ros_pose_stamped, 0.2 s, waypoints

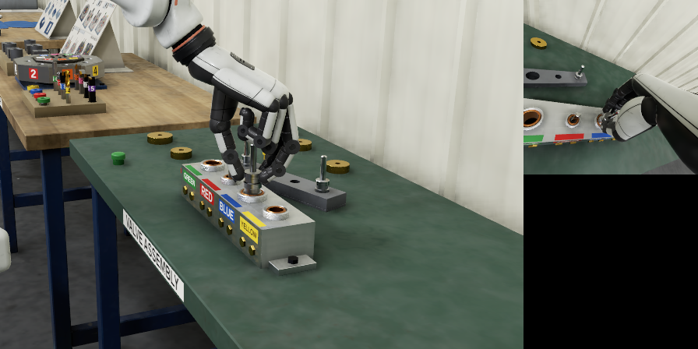R 372 -512 955, 3 -2 -100, 68 -74 3, 18, tips 22 44 177, 34 83 178, 9 84 179, -14 61 79, -31 59 72. Base. Camera -371 -1202 1275, 71 64 -31, 68 -73 3
pose: {position: {x: 0.3724, y: -0.5117, z: 0.9547}, orientation: {x: 0.932, y: 0.362, z: 0.008, w: 0.015}}
gripper: {position: 0.0183}
thumb: {thumb_x: 0.0215, thumb_y: 0.0440, thumb_z: 0.1767}
index: {index_x: 0.0337, index_y: 0.0829, index_z: 0.1781}
middle: {middle_x: 0.0091, middle_y: 0.0843, middle_z: 0.1787}
ring: {ring_x: -0.0141, ring_y: 0.0607, ring_z: 0.0794}
little: {little_x: -0.0312, little_y: 0.0594, little_z: 0.0720}
base: {forward: 0.0000, left: 0.0000, turn_left: 0.000}

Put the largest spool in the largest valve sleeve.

pose: {position: {x: 0.3726, y: -0.5119, z: 0.9490}, orientation: {x: 0.932, y: 0.363, z: 0.008, w: 0.016}}
gripper: {position: 0.0034}
thumb: {thumb_x: 0.0227, thumb_y: 0.0609, thumb_z: 0.1718}
index: {index_x: 0.0320, index_y: 0.0751, index_z: 0.1754}
middle: {middle_x: 0.0087, middle_y: 0.0754, middle_z: 0.1749}
ring: {ring_x: -0.0142, ring_y: 0.0603, ring_z: 0.0796}
little: {little_x: -0.0307, little_y: 0.0594, little_z: 0.0720}
